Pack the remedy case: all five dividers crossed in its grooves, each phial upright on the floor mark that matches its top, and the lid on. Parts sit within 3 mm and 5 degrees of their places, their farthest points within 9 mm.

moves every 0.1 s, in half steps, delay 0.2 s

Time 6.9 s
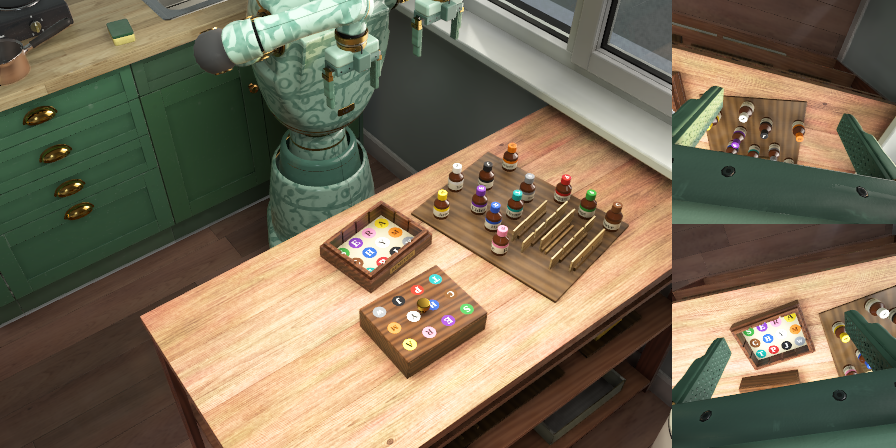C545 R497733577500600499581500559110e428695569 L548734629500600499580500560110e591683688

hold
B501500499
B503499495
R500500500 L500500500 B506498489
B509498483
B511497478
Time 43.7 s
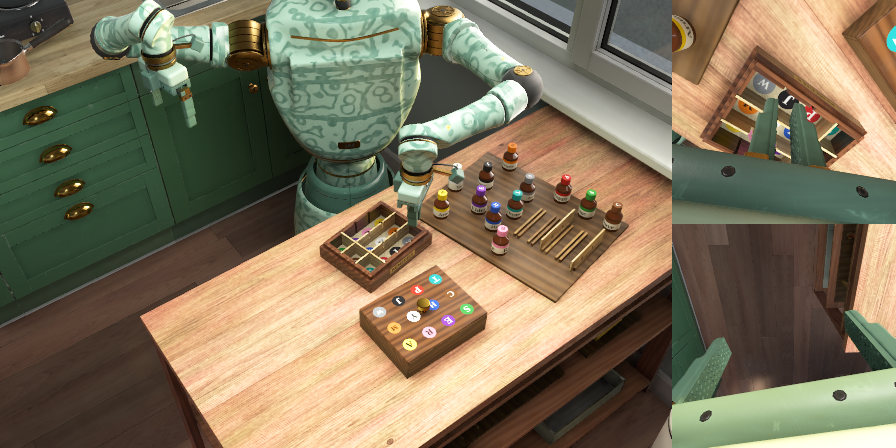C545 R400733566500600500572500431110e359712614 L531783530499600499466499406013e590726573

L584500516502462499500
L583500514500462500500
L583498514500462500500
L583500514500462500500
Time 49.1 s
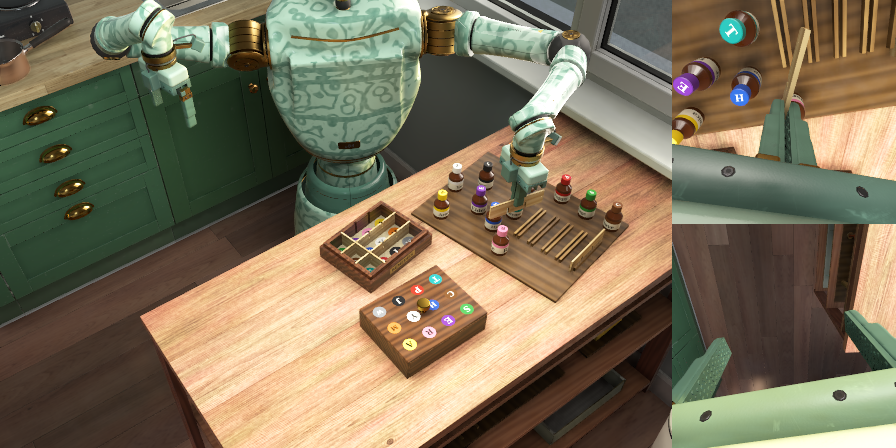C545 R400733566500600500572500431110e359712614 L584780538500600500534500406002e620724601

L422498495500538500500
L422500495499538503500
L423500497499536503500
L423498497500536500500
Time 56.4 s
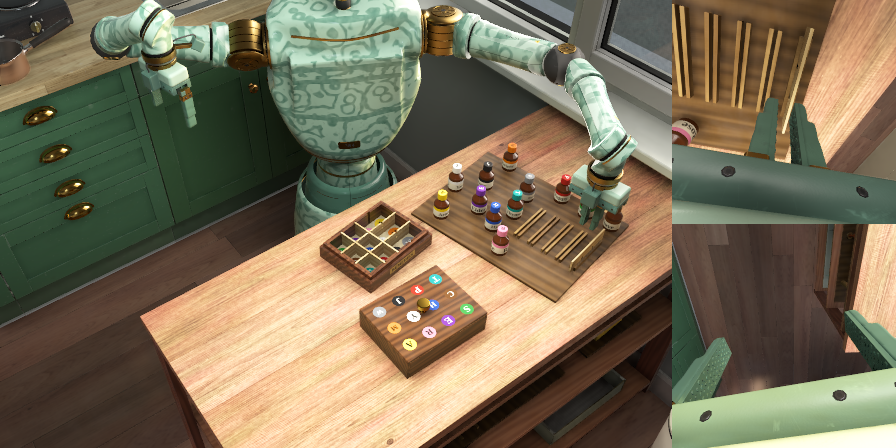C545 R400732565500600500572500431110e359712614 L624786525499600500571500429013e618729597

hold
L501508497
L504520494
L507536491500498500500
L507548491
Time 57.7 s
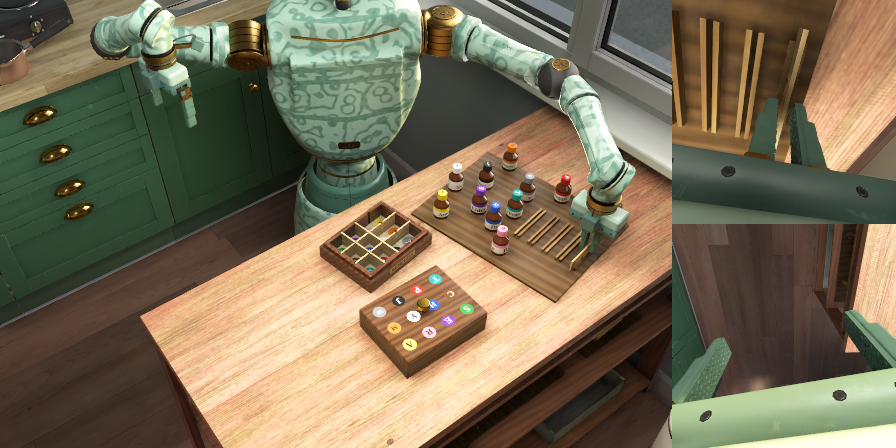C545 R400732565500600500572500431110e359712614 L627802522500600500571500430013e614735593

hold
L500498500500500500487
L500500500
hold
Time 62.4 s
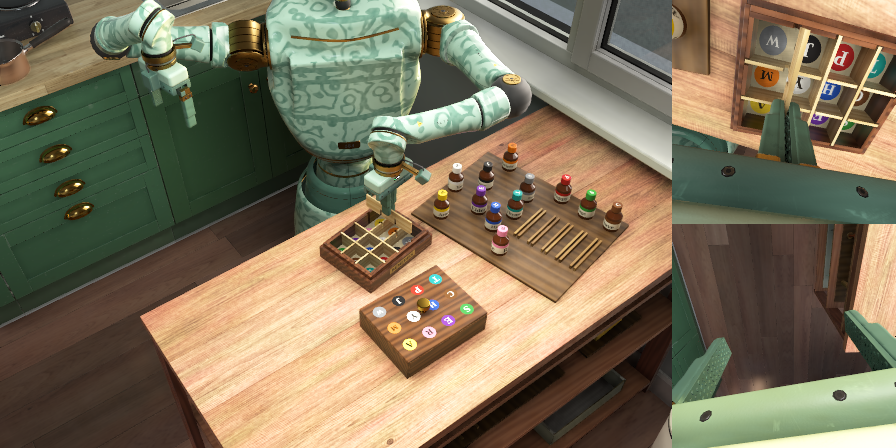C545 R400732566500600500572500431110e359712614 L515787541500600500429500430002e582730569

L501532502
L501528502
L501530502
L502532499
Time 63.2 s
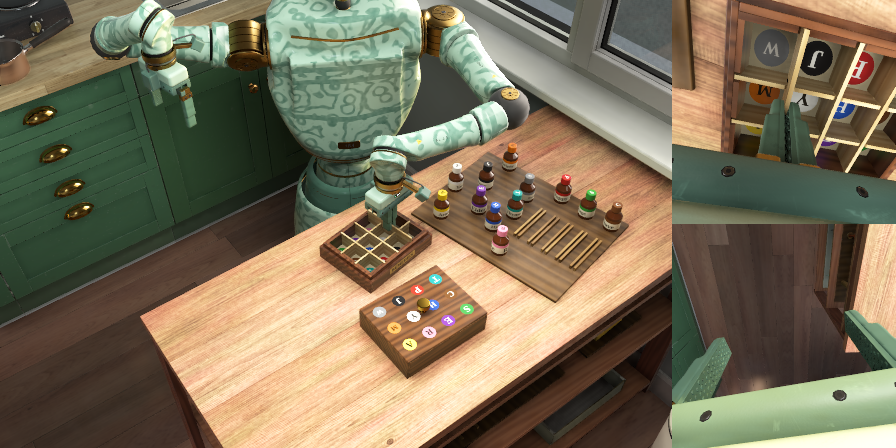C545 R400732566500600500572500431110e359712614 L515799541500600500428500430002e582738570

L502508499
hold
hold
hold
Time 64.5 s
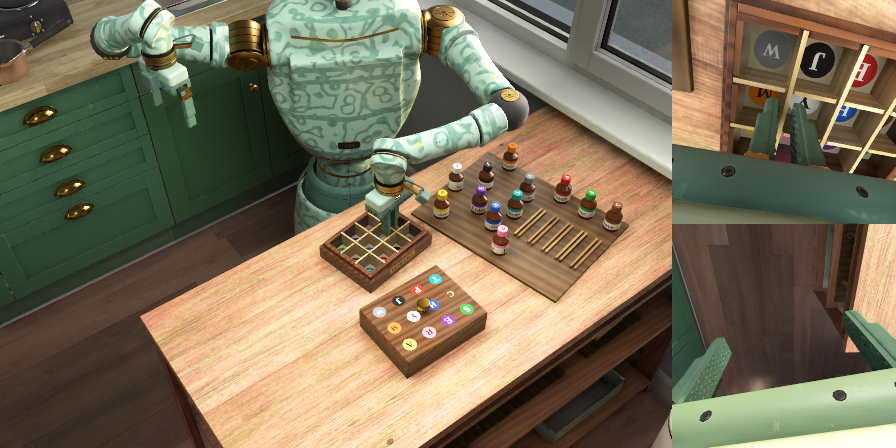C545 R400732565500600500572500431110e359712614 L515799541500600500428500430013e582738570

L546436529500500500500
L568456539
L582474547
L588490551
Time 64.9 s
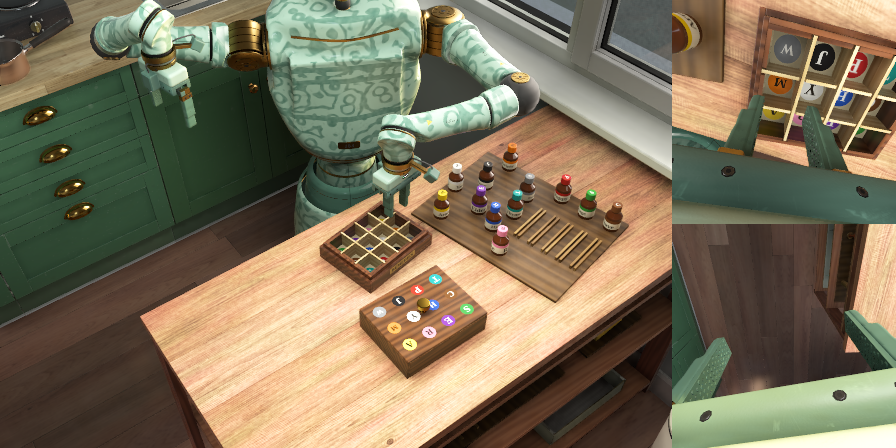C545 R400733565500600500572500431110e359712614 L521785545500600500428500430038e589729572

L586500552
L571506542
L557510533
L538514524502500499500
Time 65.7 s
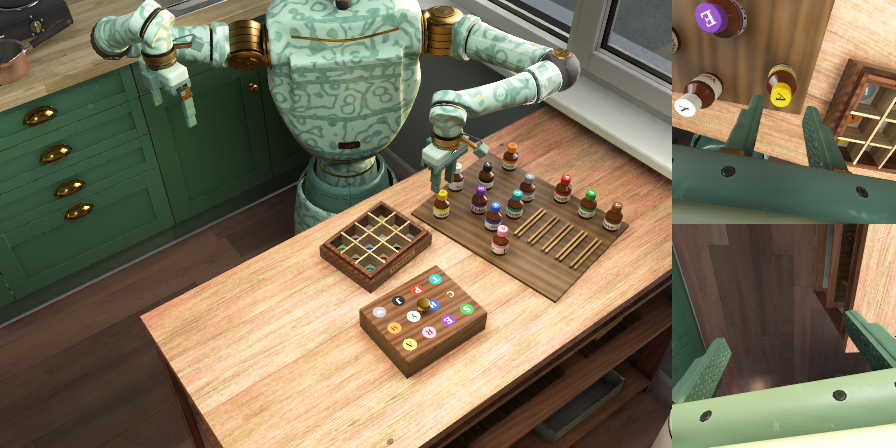C545 R400732566500600500572500431110e359712614 L548785559500600500428500430038e613729592

L501512502
L503524501
L501530502
L501528502
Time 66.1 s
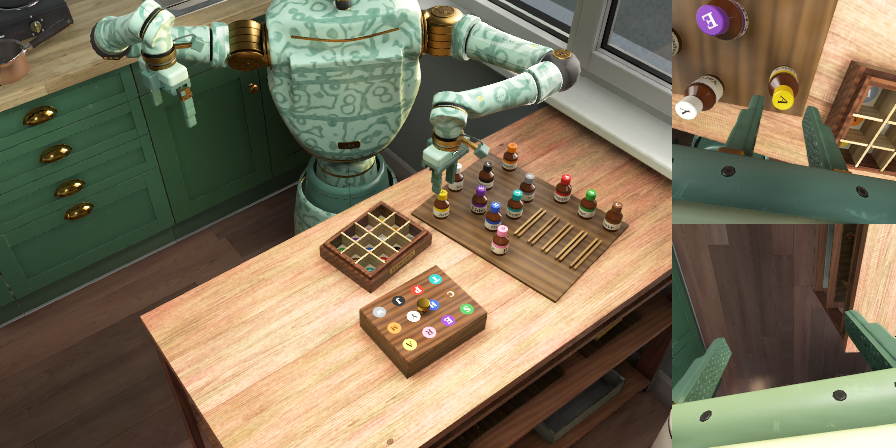C545 R400732566500600500572500431110e359712614 L548786560500600500428500430038e614730592

L501522502
L500514500
hold
hold
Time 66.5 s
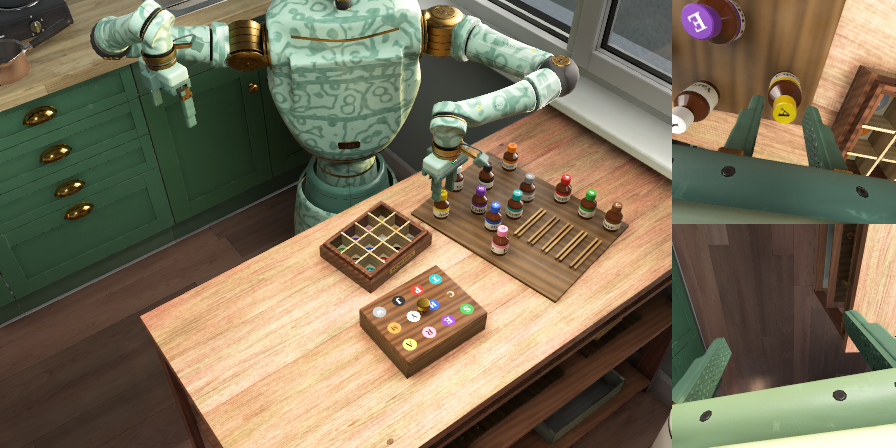C545 R400732566500600500572500431110e359712614 L548792560500600500428500430038e614733592

L500500500500500500474
hold
hold
L501500502
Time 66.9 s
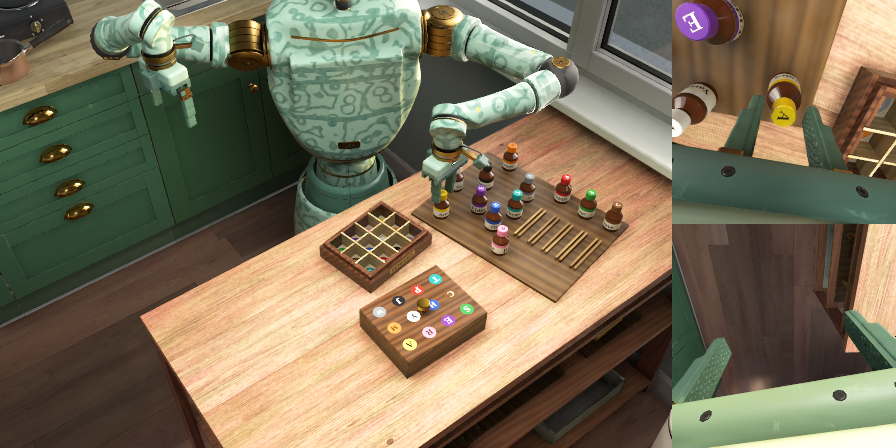C545 R400732566500600500572500431110e359712614 L548793560500600500428500430029e614734592

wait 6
L501502502
hold
hold
L501488502
L500472500
L498444501
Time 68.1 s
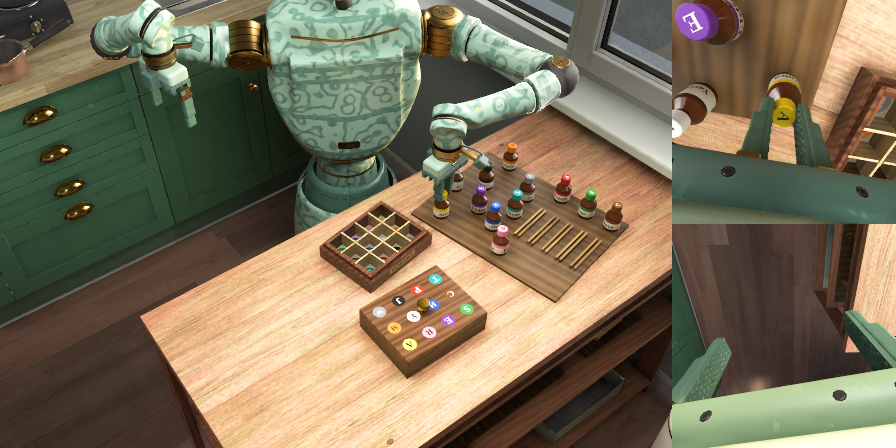C545 R400732566500600500572500431110e359712614 L548793560500600500428500430021e614734592

L496422500
L481414497
L461418494
L433438488
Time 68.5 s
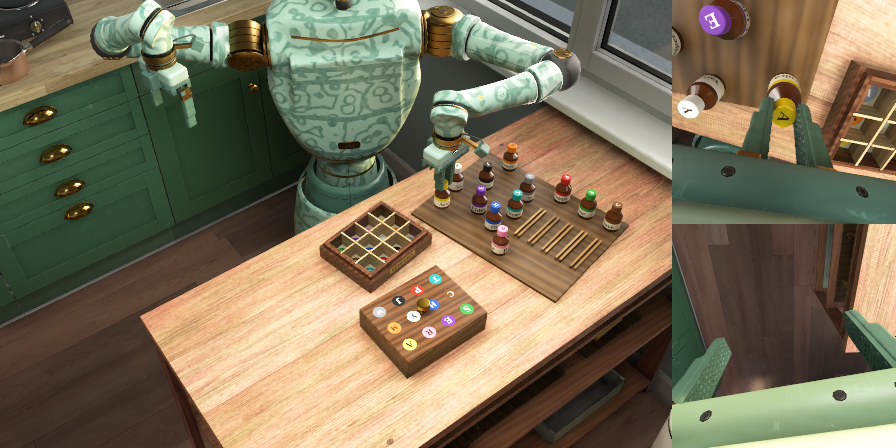C545 R400732566500600500572500431110e359712614 L548782560500600500428500430021e614727592

L409462483
L397482479
L396494482498498501500
L408504486
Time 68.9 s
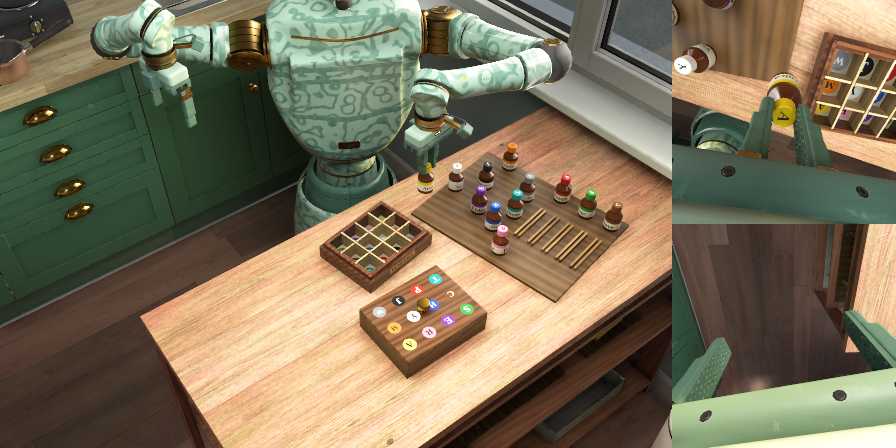C545 R400732566500600500572500431110e359712614 L535769557500600501428501430021e603717583

L426510487
L451512492
L474514495
hold
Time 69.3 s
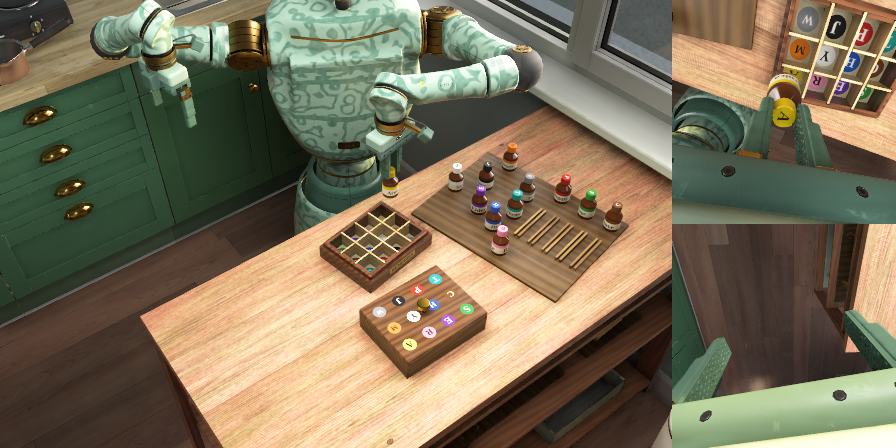C545 R400733566500600500572500431110e359712614 L515769554501600501429501430021e585715572

hold
hold
hold
L500510500
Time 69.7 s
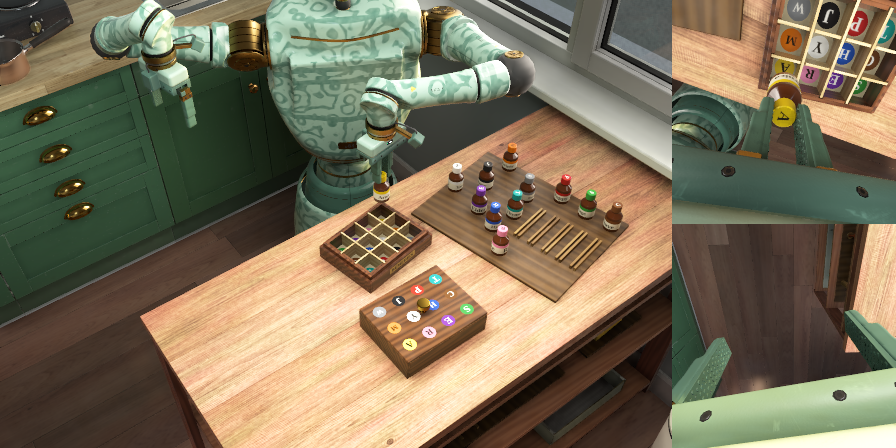C545 R400732565500600500572500431110e359712614 L512771553500600500429500430021e583716571

L500522500
L500538500
L500550500
L501550502
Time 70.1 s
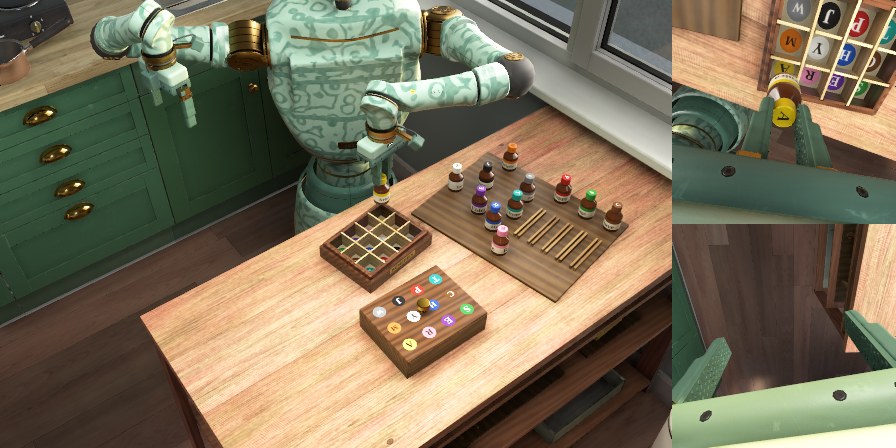C545 R400733566500600500572500431110e359712614 L512773553500600500429500430021e583718571

L501542502
L501538502
L500536500
L500530500
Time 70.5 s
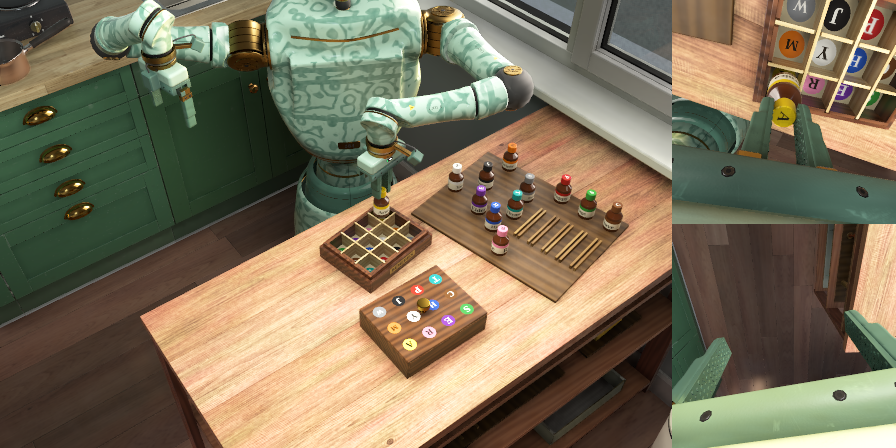C545 R400733565500600500572500431110e359712614 L512784553500600500429500430021e583725570

L501526502
L501518502
L501510502500500500510
hold
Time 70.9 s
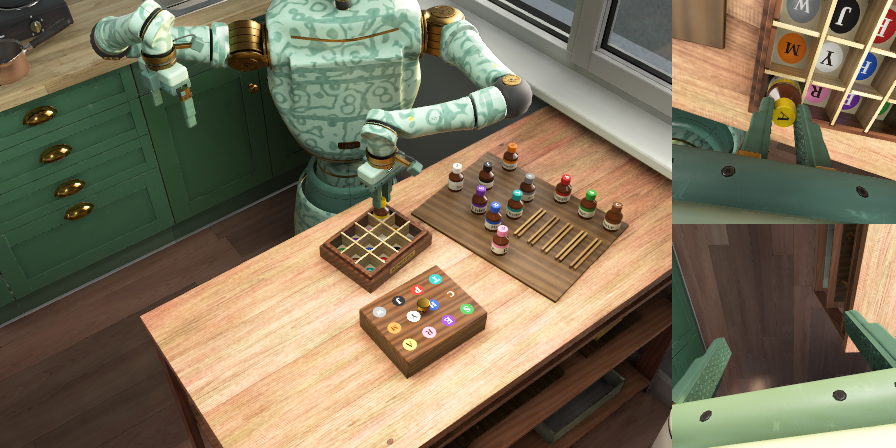C545 R400733565500600500572500431110e359712614 L511791553500600500429500430021e583730569

hold
hold
hold
hold
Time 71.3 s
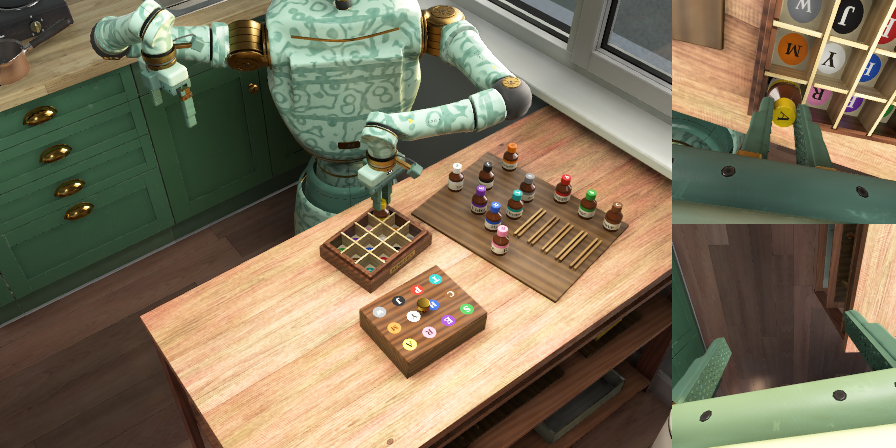C545 R400732566500600500572500431110e359712614 L512792553500600500429500430021e583731569

hold
hold
L500486500
L503472501
L516460502
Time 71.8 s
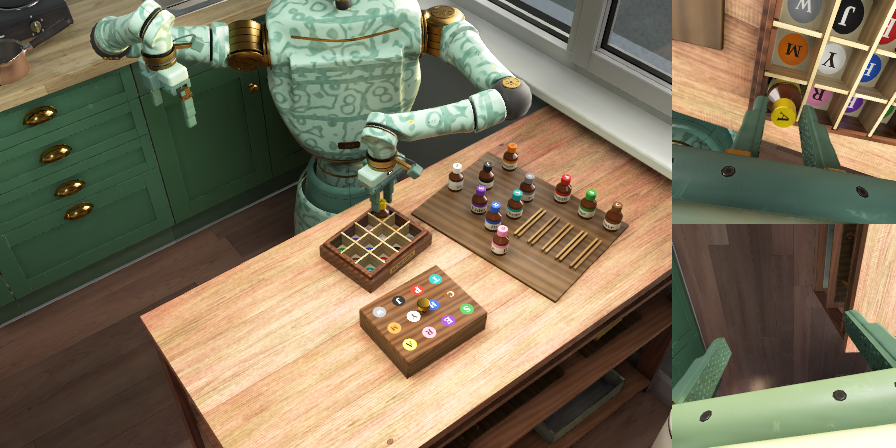C545 R400733566500600500572500431110e359712614 L512792553500600500429500430031e583731569

L536456503500500500507
L566464503500498500500
L594476503
L609488503500494500500
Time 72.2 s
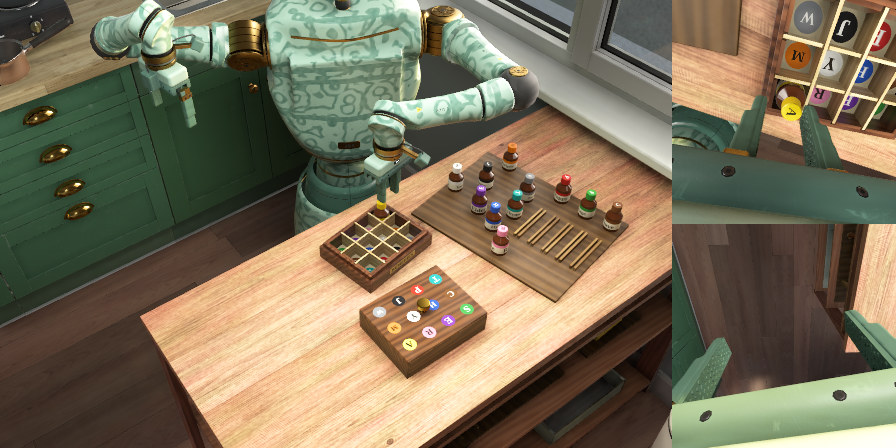C545 R400733566500600500572500431110e359712614 L517784553500600500429500430038e586726571

L612496504500492500500
L613500506502492499500
L613500506502492499500
L612500504502492499500
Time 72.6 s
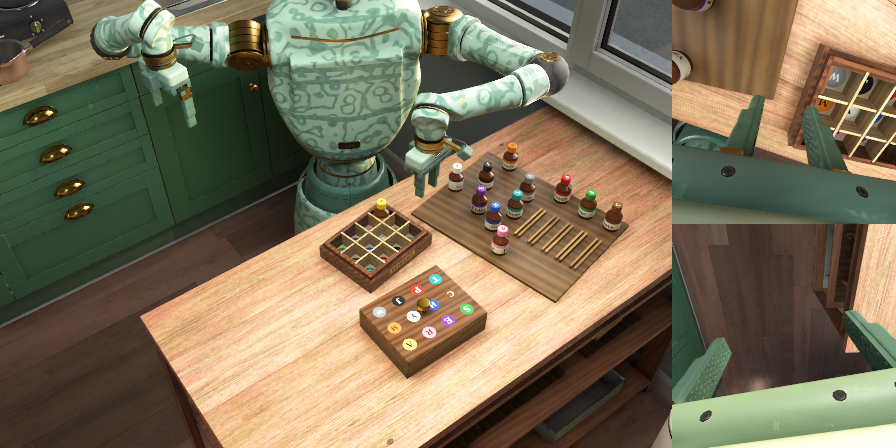C545 R400733566500600500572500431110e359712614 L540782554499600499432499426038e605725583

L614502504499492498500
L614502504499492498500
L613500506502492499500
L612498504502492499500
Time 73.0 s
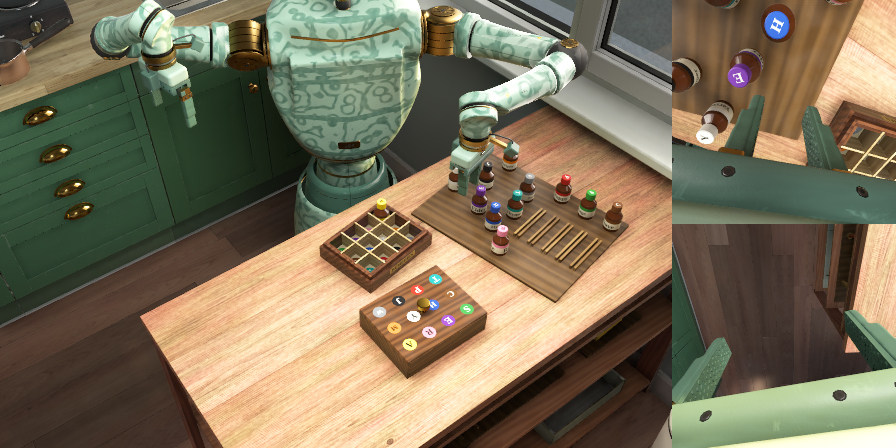C545 R400733566500600500572500431110e359712614 L565782554500600500437499423038e619728600

L614500504499492498500
L614500504499492498500
L614500504499492498500
L614498504500492500500
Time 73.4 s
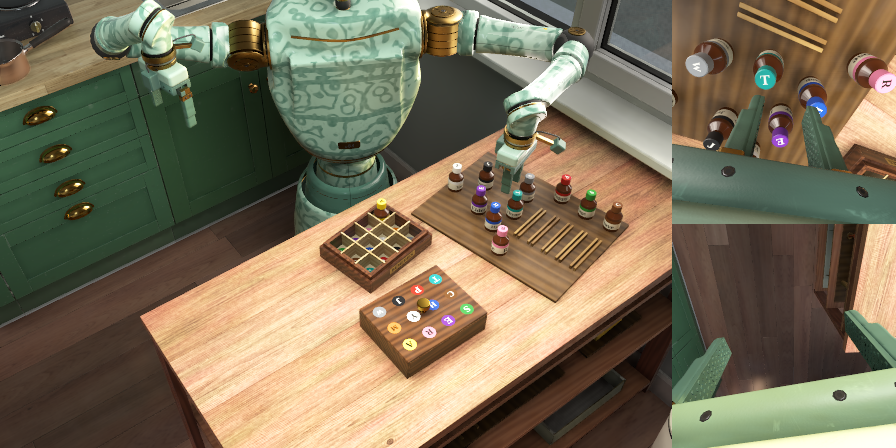C545 R400733566500600500572500431110e359712614 L589782555500600500442500419038e627729615

L612500504500492500500
L612500504499492498500
L607502502499494498500
L594506503499496498500
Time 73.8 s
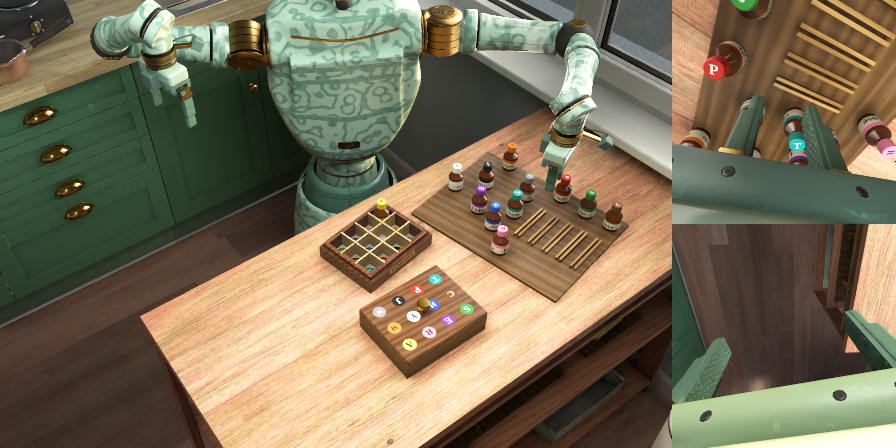C545 R400732566500600500572500431110e359712614 L614782555499600500446500416038e630731625

L574508502
L548510500
L526512500
L511508500
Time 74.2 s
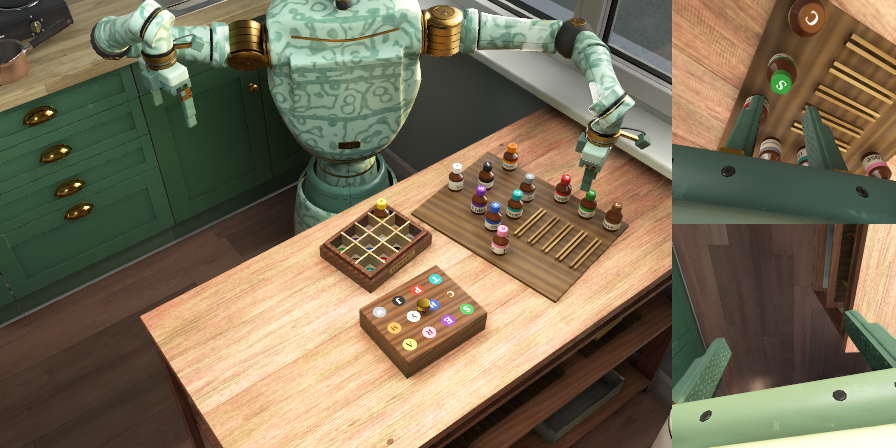C545 R400732566500600500572500431110e359712614 L633783556499600500449500414038e631731629

hold
hold
hold
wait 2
L497498499
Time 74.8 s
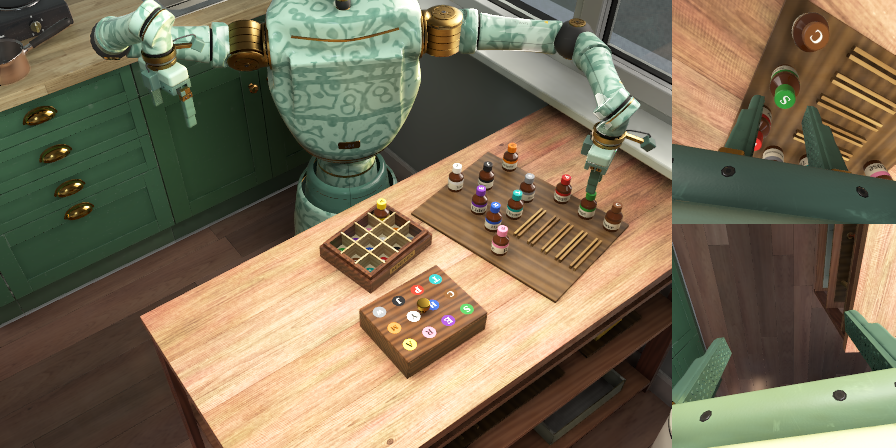C545 R400732566500600500572500431110e359712614 L635785556500600500449500414038e631732628

hold
L500498500
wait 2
L503512501
L503524501
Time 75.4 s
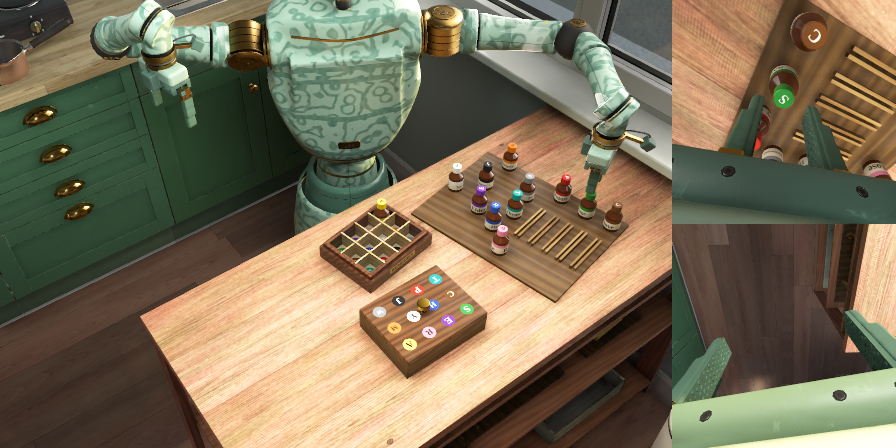C545 R400732566500600500572500431110e359712614 L635785555500600500449500414038e631732628

L503530501
L502528499
L500520500
L501512502
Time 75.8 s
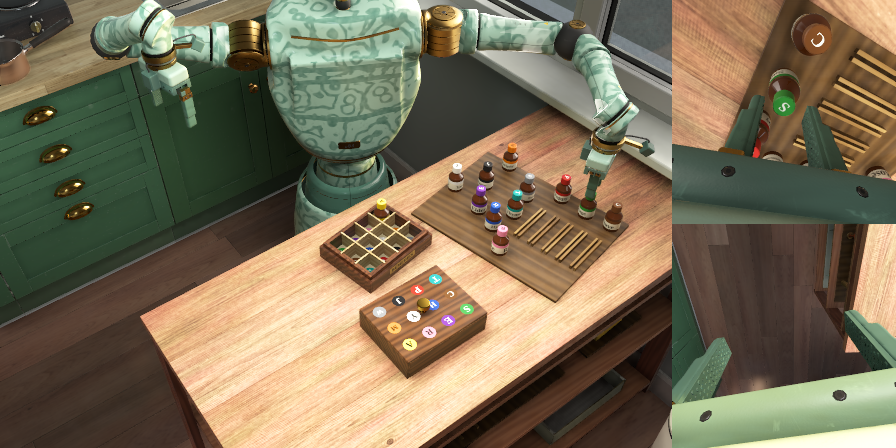C545 R400732566500600500572500431110e359712614 L635789555500600500448500414038e631732628

L501506502
hold
hold
L500498500500500500474
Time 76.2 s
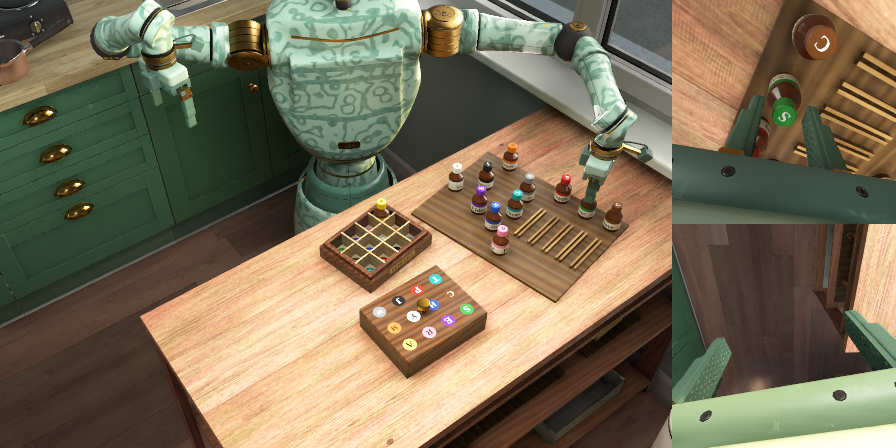C545 R400732566500600500572500431110e359712614 L635793555500600500448500414038e630733628

hold
hold
hold
hold
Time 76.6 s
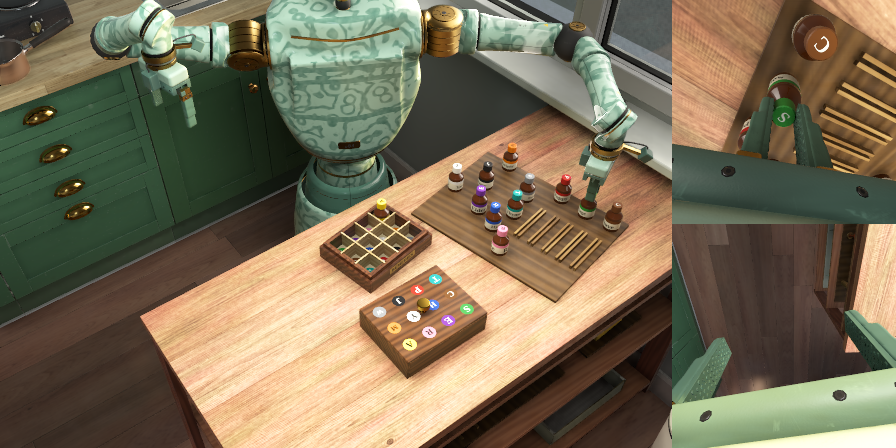C545 R400732566500600500572500431110e359712614 L635793555500600500448500414021e630733628

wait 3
L501500502
hold
hold
L501486502
L501470502
L498442501
L494420500
L477414496
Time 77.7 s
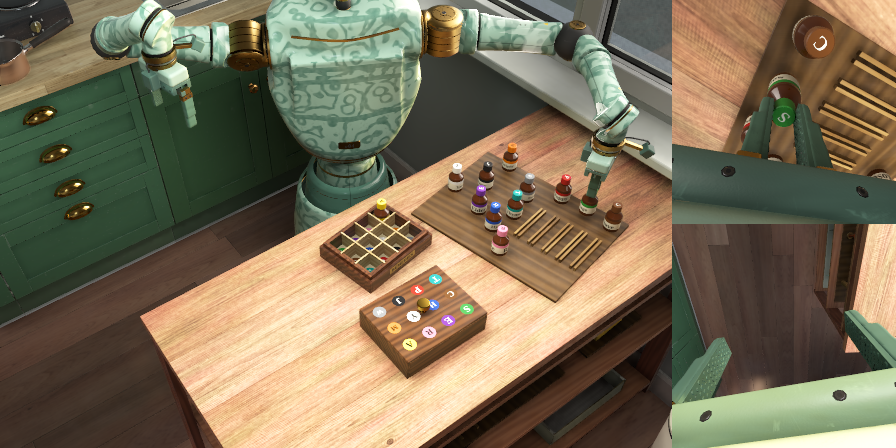C545 R400732566500600500572500431110e359712614 L636788555500600500449500414021e631733628

L458422491e498476484
L429442486
L404462483
L391484482
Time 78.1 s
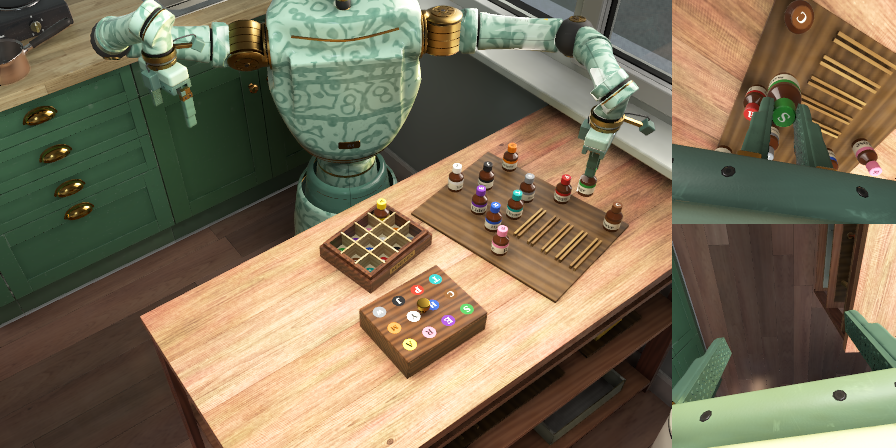C545 R400732566500600500572500431110e359712614 L629771554500600500449500414021e630729627

L386494479
L386498479
L387498481
L387500481
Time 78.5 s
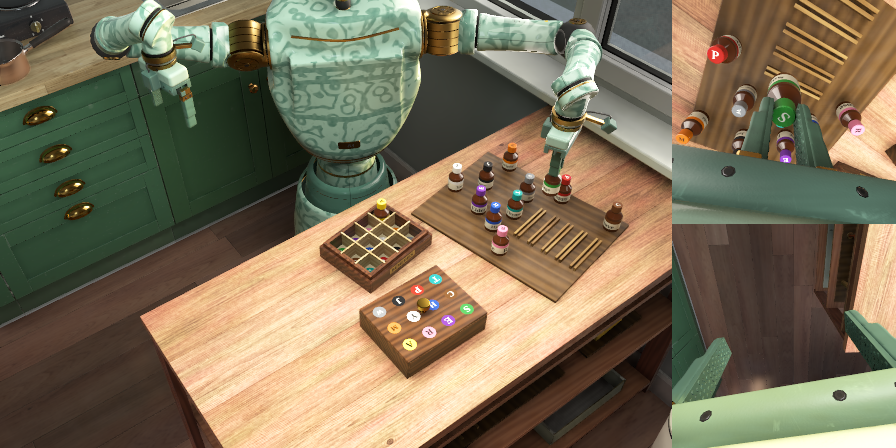C545 R400732566500600500572500431110e359712614 L606768550501600500449500414021e628727620

L388500481
L388498481
L387498481
L388500481500498500500e453480433
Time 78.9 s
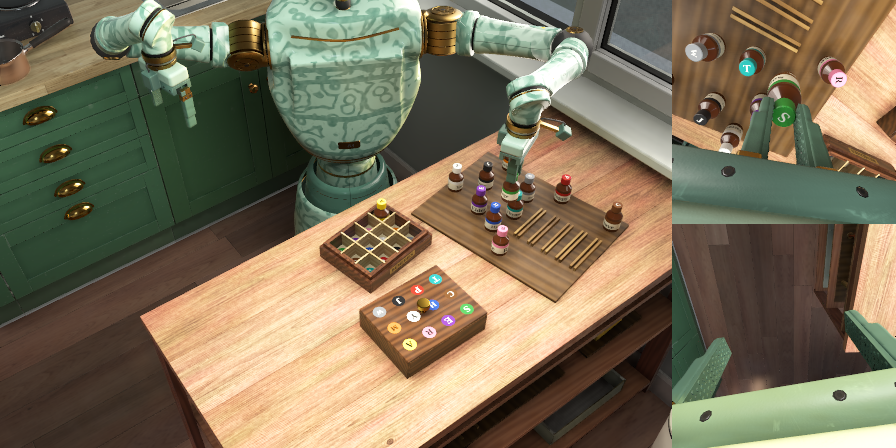C545 R400732566500600500572500431110e359712614 L582768546500600500449500414021e623725607

L390500480
L388498481
L388498481
L388498479
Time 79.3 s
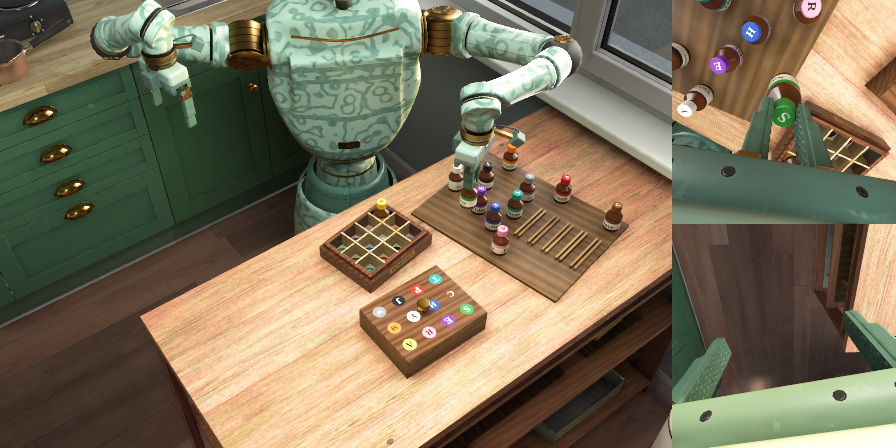C545 R400732566500600500572500431110e359712614 L557768542501600500449501414021e613721592

L388498479
L388498481
L390498480
L390498478
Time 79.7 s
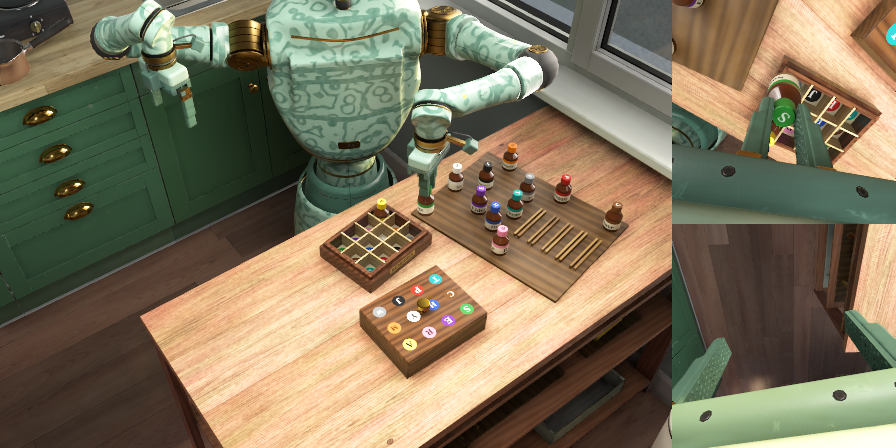C545 R400733565500600500572500431110e359712614 L533768538500600501449501414021e596718578

L388498479
L390498480
L395500480
L408504481
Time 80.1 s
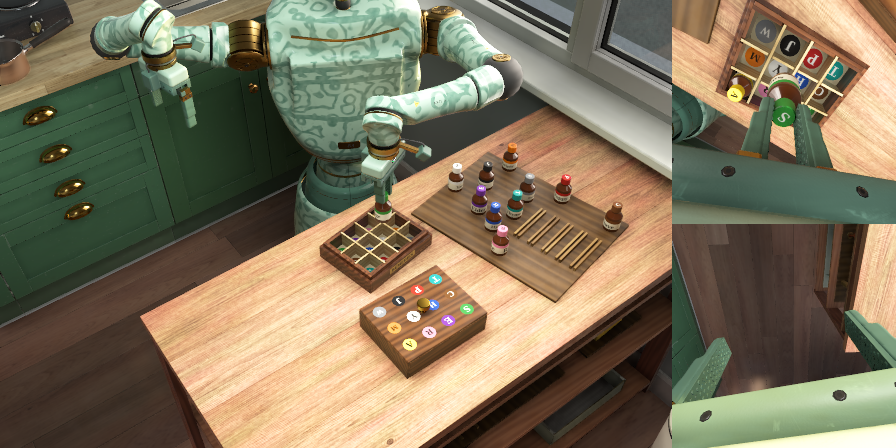C545 R400733565500600500572500431110e359712614 L508768534500600501449501414021e576716568

L425508485
L451510490
L474512493498500501500
hold
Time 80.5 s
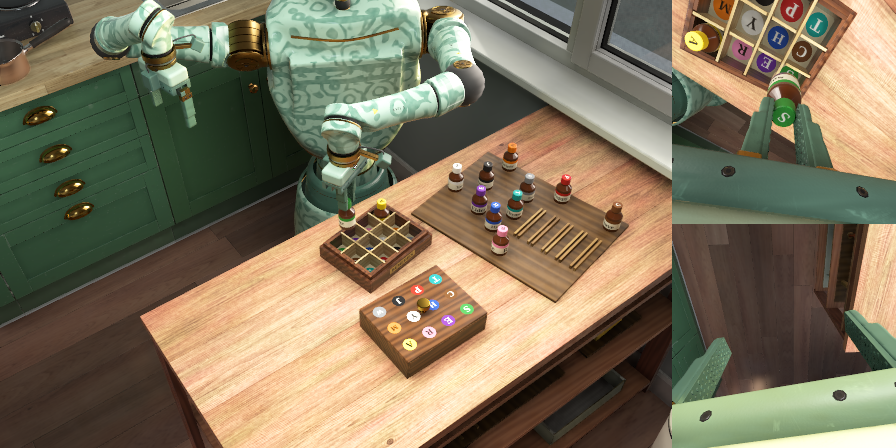C545 R400733565500600500572500431110e359712614 L490769531500600501449501414021e555717565

L500502500
hold
hold
L500508500
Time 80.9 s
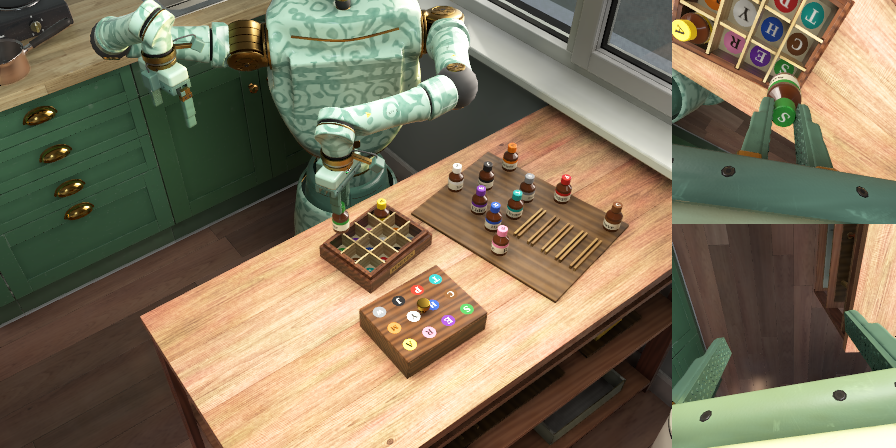C545 R400733565500600500572500431110e359712614 L488771530500600500449500414021e552719565

L501520502
L499538503
L501550502
L499550503
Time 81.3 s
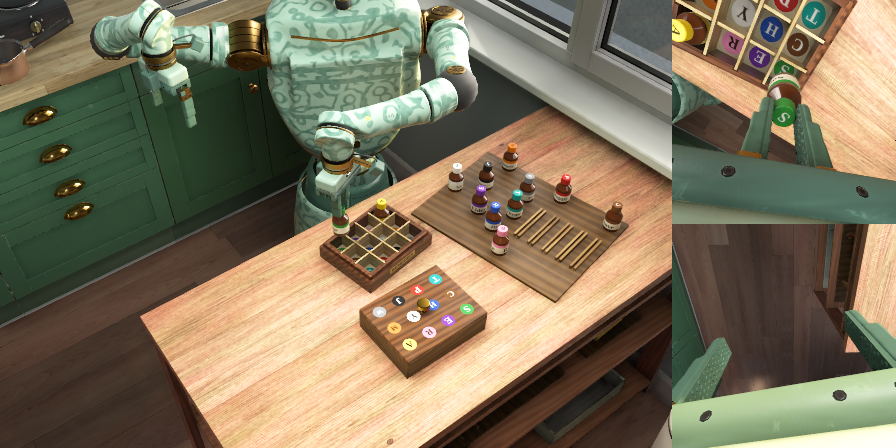C545 R400733566500600500572500431110e359712614 L488774530500600500449500414021e552720565

L501542502
L501538502
L501536502
L500532500
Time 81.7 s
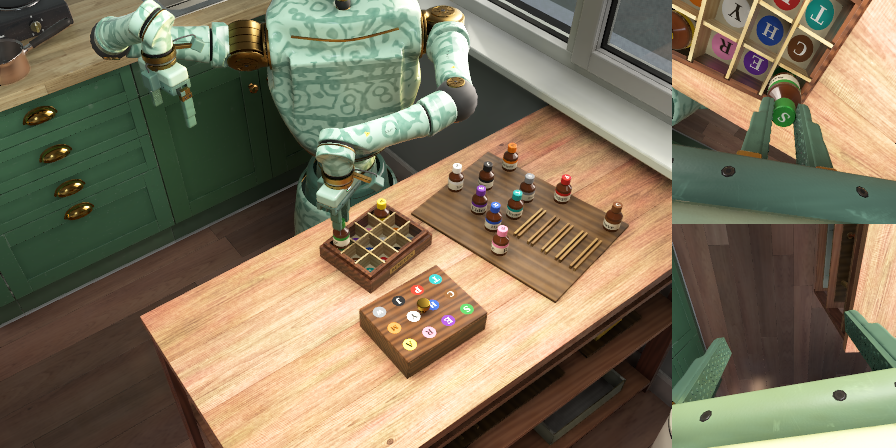C545 R400733565500600500572500431110e359712614 L488785530500600500449500414021e552727564

L500526500
L501516502
L501510502497500499510
hold
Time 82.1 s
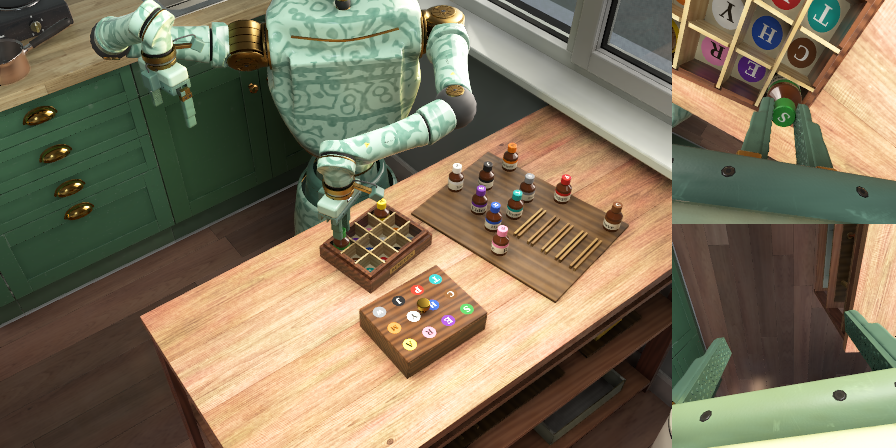C545 R400733565500600500572500431110e359712614 L488791530500600500449500414021e552731564

L501500502500500500500
hold
L500498500
hold
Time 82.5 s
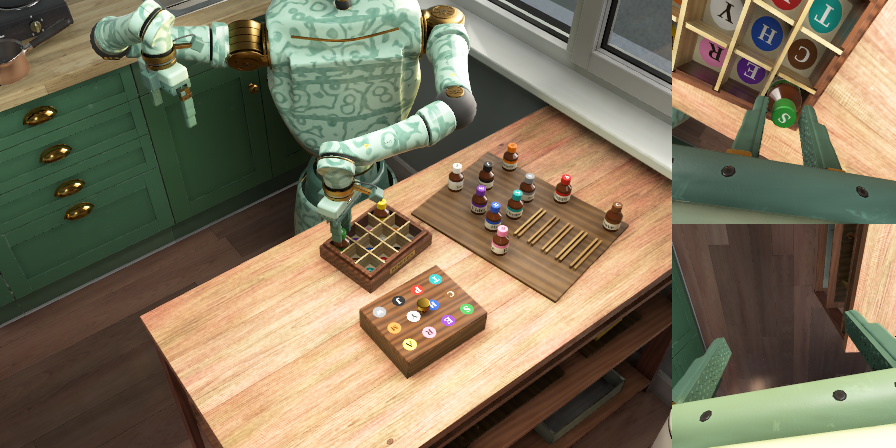C545 R400733566500600500572500431110e359712614 L488792530500600500449500414031e552732564

hold
L501486502
L503472501
L516458502
L535454505500500500508
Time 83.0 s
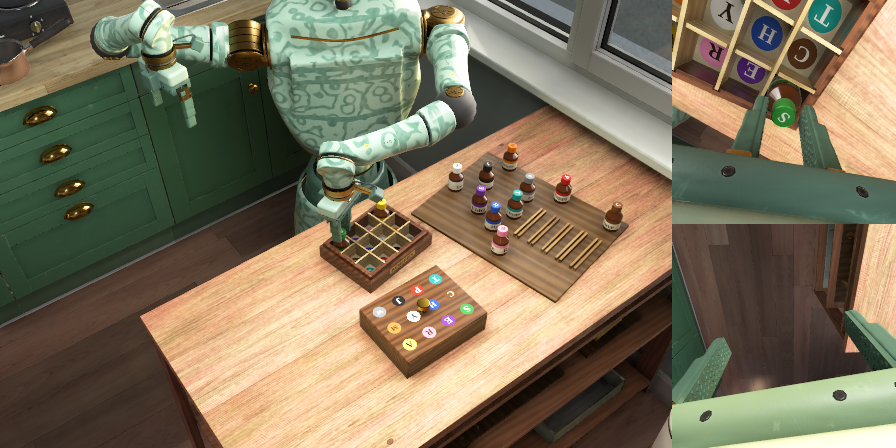C545 R400733565500600500572500431110e359712614 L488791530500600500449500414031e552732564

L568464507
L594476509500498500500
L609488512502496499500
L611496513502494499500
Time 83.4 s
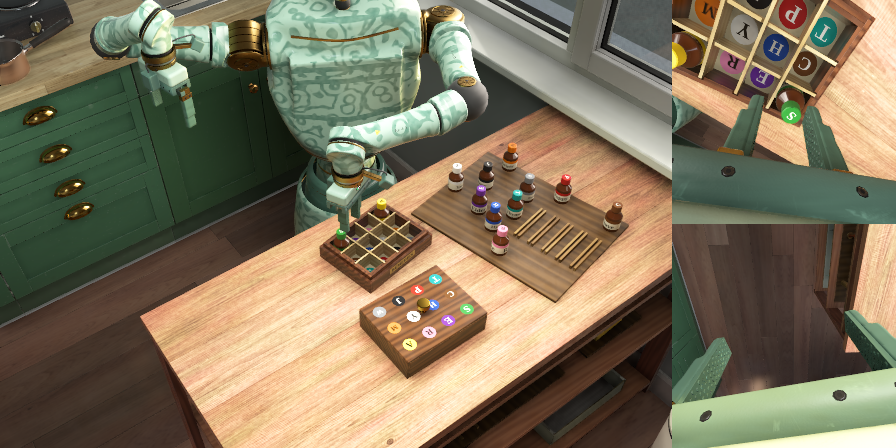C545 R400733566500600500572500431110e359712614 L495783531500600499449499414039e561726564

L614500514502494499500
L616500514502494499500
L616500514502494499500
L613500512500494500500
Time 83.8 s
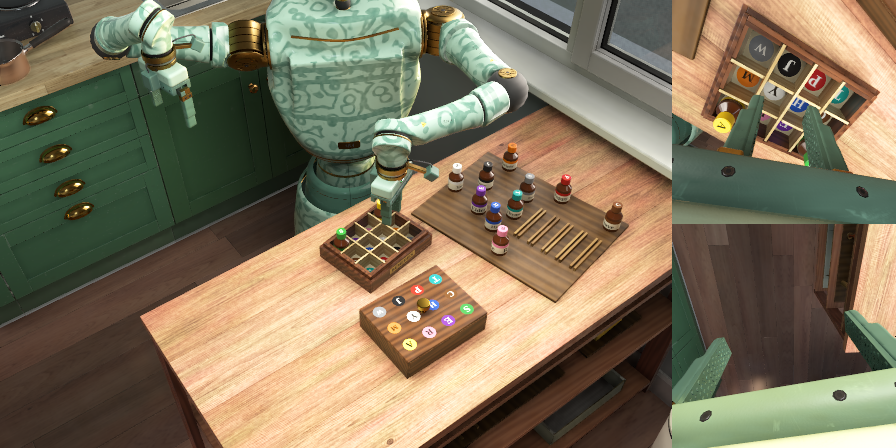C545 R400733566500600500572500431110e359712614 L519781533500600499453499412039e582725570

L615500512500492500500
L615500512502492499500
L613500512502494499500
L611500513502494499500
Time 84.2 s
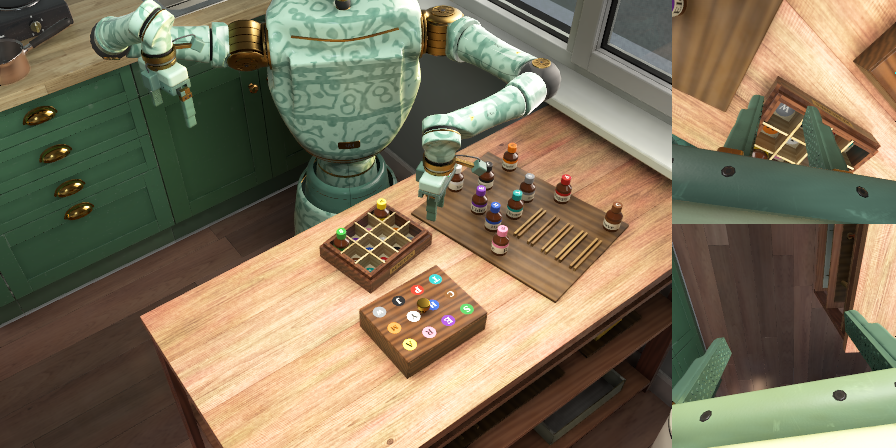C545 R400733566500600500572500431110e359712614 L544781535500600499457499410039e602727581

L613500512502494499500
L613500512500494500500
L613498512500494500500
L613498512499494498500e536498557
